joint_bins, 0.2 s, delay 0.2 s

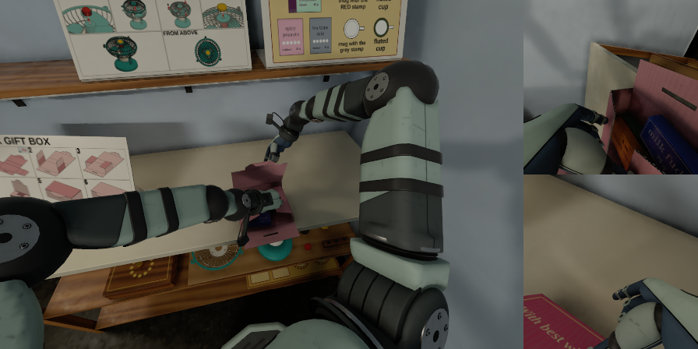R joints 142 33 -9 85 -10 -51 15, 508 -332 889, -35 66 -67, 75 -22 -62, 61, tips 14 -11 103, 12 89 104, 5 37 62, -9 33 55. L joints 119 -16 61 92 14 6 -92, 404 -254 846, 50 -17 -85, 31 95 -1, 65, tips 12 14 100, 13 -91 103, 6 -37 62, -8 -34 55. Torso joints 610. Base. Head -34 46. Camera 121 -48 1344, 58 -39 -72, -56 -83 0

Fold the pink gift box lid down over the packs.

123 119 134 132 131 123 132 196 127 128 128 128 128 128 128 128 128 128 128 128 128 128 128 128 128 128 128 207 128 128 128 128 128 128 128 128 128 128 128 128 128 128 128 128 128 128
